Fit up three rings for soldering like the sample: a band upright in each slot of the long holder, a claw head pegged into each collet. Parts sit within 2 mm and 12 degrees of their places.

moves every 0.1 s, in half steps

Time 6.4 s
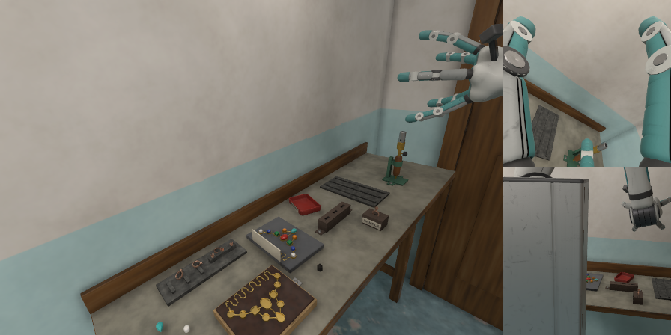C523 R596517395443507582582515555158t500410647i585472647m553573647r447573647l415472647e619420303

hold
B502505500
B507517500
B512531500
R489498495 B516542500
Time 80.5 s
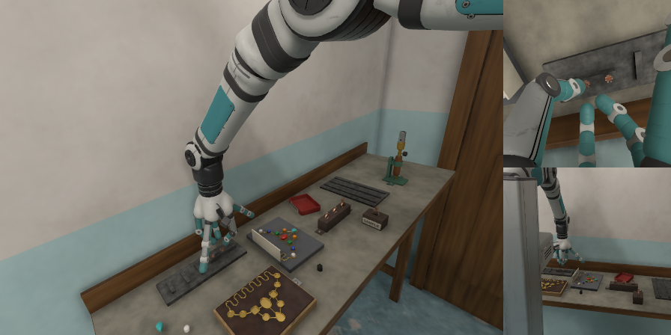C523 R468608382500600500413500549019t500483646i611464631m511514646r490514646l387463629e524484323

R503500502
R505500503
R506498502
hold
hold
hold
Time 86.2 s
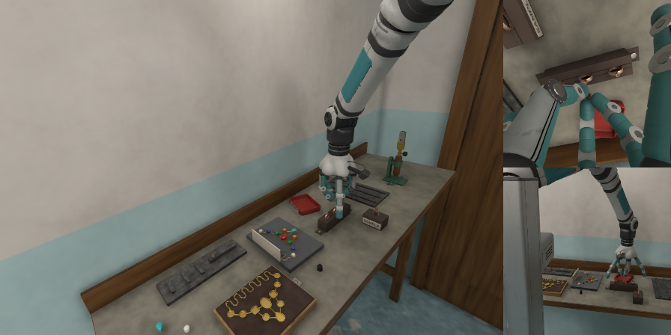C523 R556602416499600501413499549007t500489647i596469642m507509647r493509647l407469643e570470342

R506518499500500497500
R500504497
hold
hold
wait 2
R498498496
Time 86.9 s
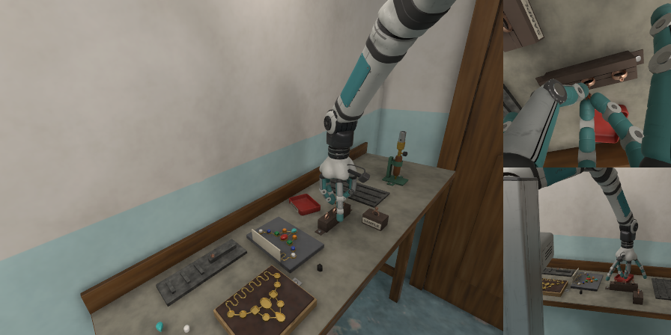C523 R557605416500600500413500549007t500489647i596469642m507509647r493509647l407469643e570472343

hold
hold
hold
R502502497
R502506497
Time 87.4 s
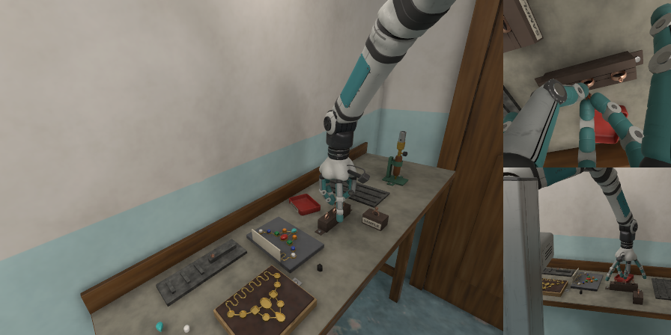C523 R557606415500600500413500549007t500489647i596469642m507509647r493509647l407469643e570472343

R502506497
R500504497
R500504497
R500504497
R501504498
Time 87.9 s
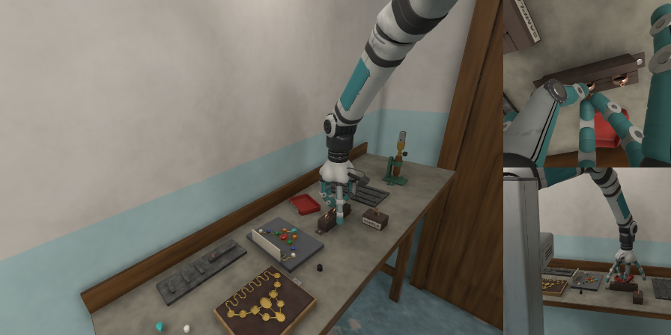C523 R557607415500600500413500549007t500489647i596469642m507509647r493509647l407469643e570473343

R501502498
hold
hold
Rt500504498m497497498r502496498
Rt500501499m499499499r501499499
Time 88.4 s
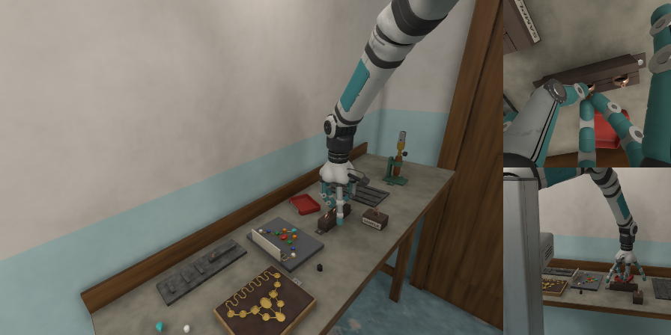C523 R557608415500600500413500549007t500489647i596469642m507509647r493509647l407469643e570474343

Rt500499500m500501500r500501500
Rr500501500
Rt500499500m501501500r500501500
Rr499501500
Rt500497500m502503500r498503500
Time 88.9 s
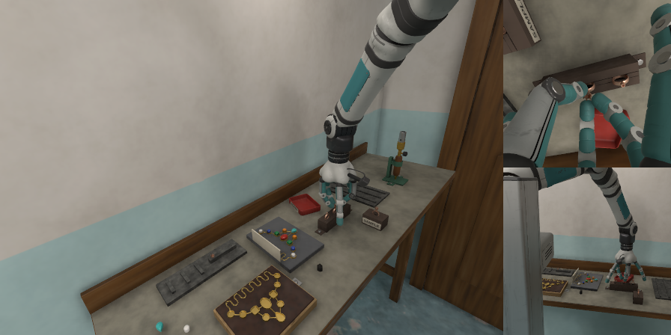C523 R557608415500600500413500549010t500487647i596469642m508511647r492510647l407469643e570474343

Rt500495500i506498496m503504500r497504500l494498496
Ri511496492m502503500l488496492
Ri512496491r499502500l485496490
R500496497i511497492l487496491
R500478497i507498494l492498493
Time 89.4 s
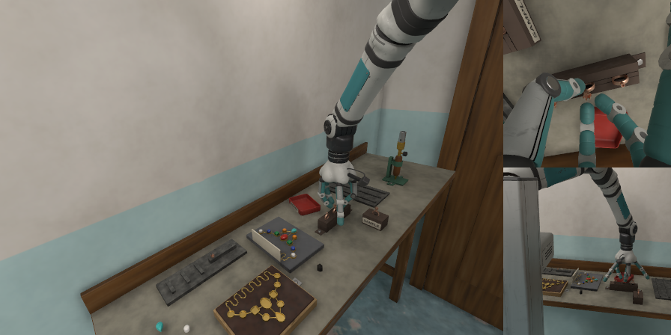C523 R557608415500600500413500549019t500482647i608465634m511514647r490514647l392465634e570474343

R497460498502500501500i505499496l496499496
R479456495507504505500l497499498
R460462491513506509500
R433464487521510512500
R413464485526514516500
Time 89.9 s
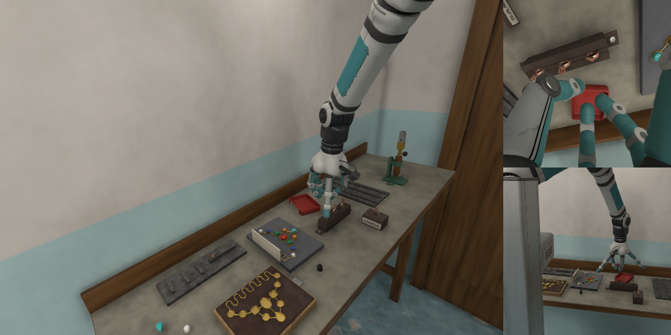C523 R545597414493599513416487553019t500482647i613464629m511514647r490514647l387463629e567463338

R402468483526514518500
R402472483525514517500
R402478480519514515500
R401482477514514515500
R401488474507514515500
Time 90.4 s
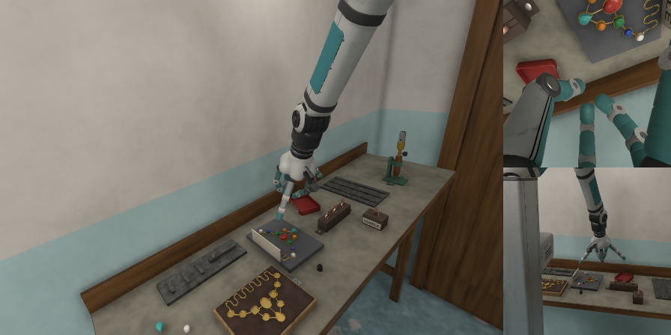C523 R518591410482593532428465560019t500482647i613464629m511514647r490514647l387463629e556455330

R401492470501512513500
R403498464498512510500
R408504457494512508500
R410508451492512504500
R411512450487512501500
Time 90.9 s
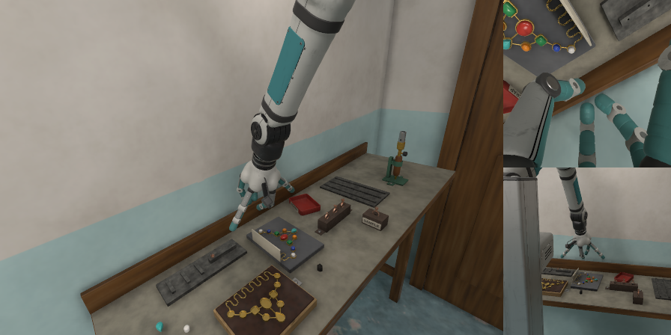C523 R494592400479593531437463568019t500482647i613464629m511514647r490514647l387463629e543456324

R413518446482514497500
R417522444479514492500
R420526444475514487500
R422530443471514485500
R430536446473512483500
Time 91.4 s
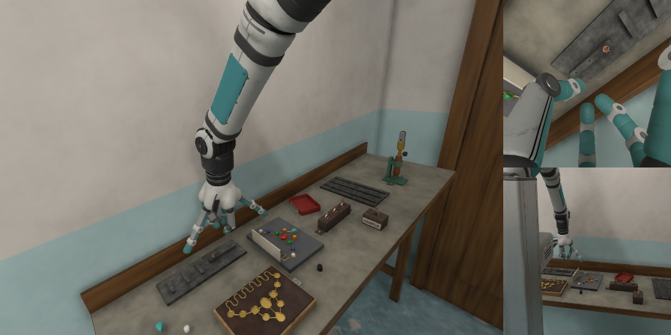C523 R469600383493599510446488583019t500482647i613464629m511514647r490514647l387463629e528469321

R440540453476510486500
R463542469484508491500
R485538487492504497500
R498522496
hold
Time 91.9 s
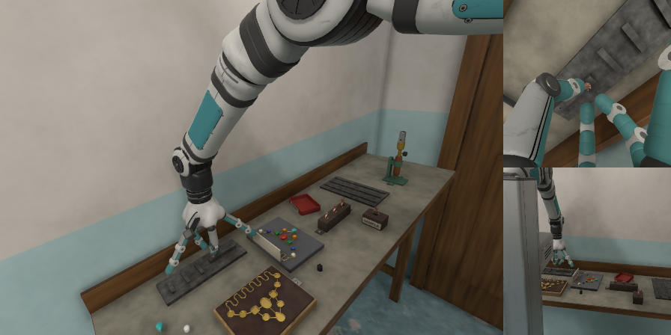C523 R462609377500600500449500586019t500482647i613464629m511514647r490514647l387463629e521485321

R502496501500500500500
hold
hold
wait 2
R504498501
R506498502
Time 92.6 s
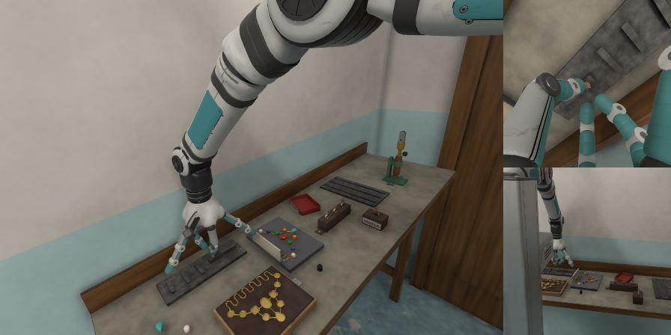C523 R462609377500600500449500586019t500482647i613464629m511514647r490514647l387463629e521485321

hold
hold
hold
R503512500
R503526500
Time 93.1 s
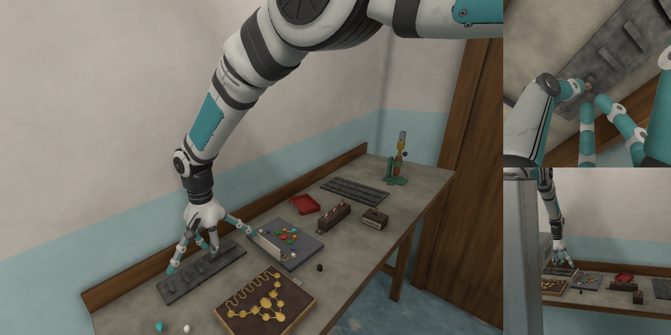C523 R462611377500600500449500586019t500482647i613464629m511514647r490514647l387463629e521486321

R503528500
R502520501
R503516500
R503512500
R502506501
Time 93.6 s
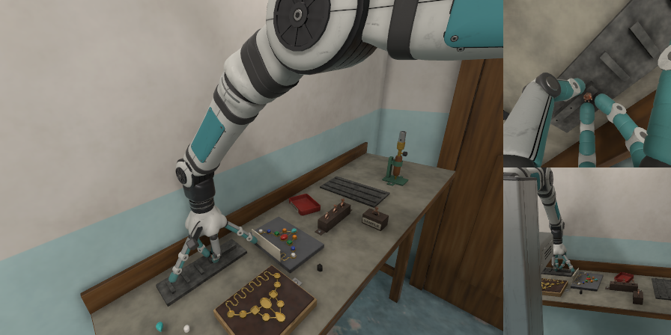C523 R462616377500600500449500586019t500482647i613464629m511514647r490514647l387463629e521491321

hold
hold
Rt500502500m498498500r501498500
Rt500506500m496496500r503495500
Rm496495500
Rt500506499m496495499r504495499
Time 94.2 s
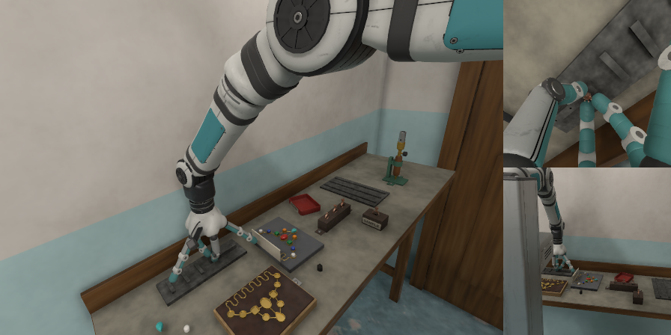C523 R462617378500600500449500586011t500488647i613464629m507510647r492512648l387463629e521491322

R504498498t500506500m496495500r501499499
Rt500502499m499498499r502497498
Rt500504497i499500501m497495497r504495497l502501502
Rt500507495i496501504m495493494r505492495l506502505
Rt500508495i492502506m494492494r505492495
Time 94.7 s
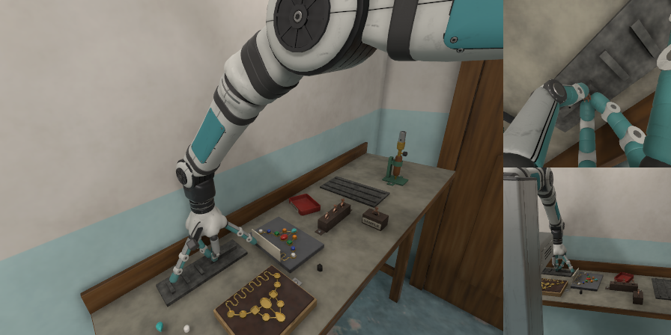C523 R462617377500600500449500586007t500489646i610464632m507509647r493510647l391465632e521491322

Ri493502506l506502505
Ri494502505m495493495l506502505
R503494500i494502505l506502505
R503490500i494502505l506502504
R502486501i496501503m494493495l506502504
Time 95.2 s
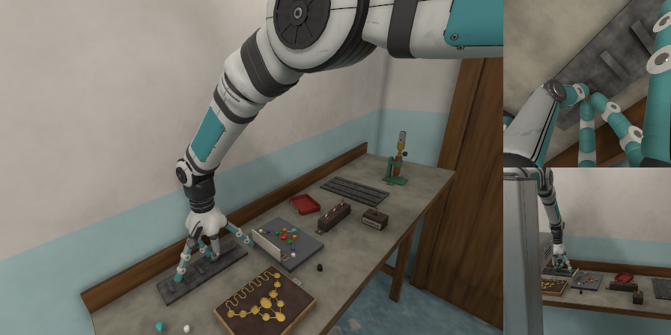C523 R462616377500600500449500586006t500489646i601467640m507509647r493509646l400468639e521491321

R503482500l507502504
R503474500t500507496m495494495r503496497l507502504
R503470500t500505497m496495496r503497498l506502503
R503480500l505502503
Ri501500499
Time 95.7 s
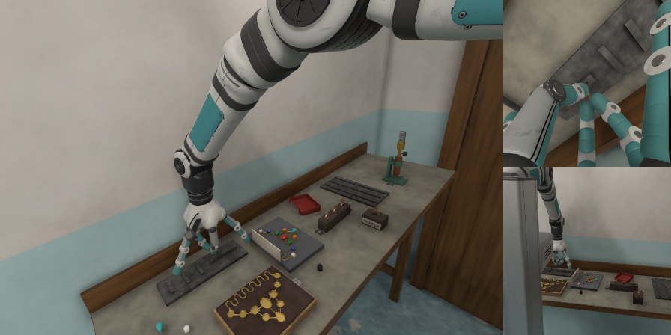C523 R462611377500600500449500586007t500489646i600467640m506509646r493509646l408470644e521486321

hold
hold
R524482512509500504500
R547466523519500508500
R569456534524500512500
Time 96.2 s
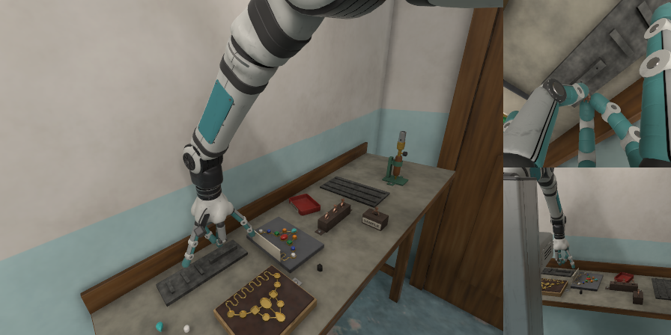C523 R468606381496600509450490586007t500489646i597469642m506509646r493509647l410471645e524478321

R582458540525502513500
R586460545525502513500
R588466545522500513500
R591472544518500510500
R592476543513502506500
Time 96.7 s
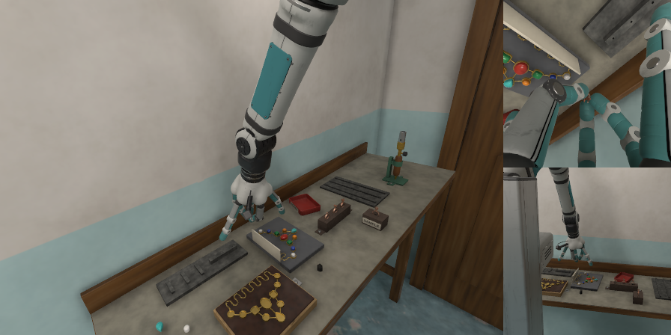C523 R492597394485595529453468582007t500489646i597469642m506509646r493509647l410471645e538460323

R593482541509502501500
R597486536504502498500
R599492530498502496500
R598496527493504493500
R599502523487504491500
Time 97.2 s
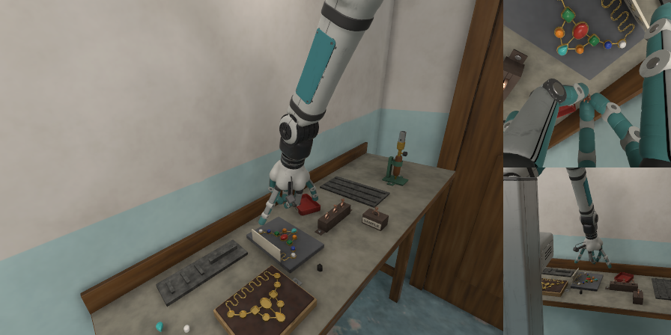C523 R518595403489595528454470583007t500489646i597469642m506509646r493509647l410471645e551455328

R600506521484502489500
R601512519479502488500t500506496m497494496r504498498
R598516517476502488500t500507496i503499498m496493496r504497498
R590522514476502488500m497494497l501500500
R575528511478502490500m495493496
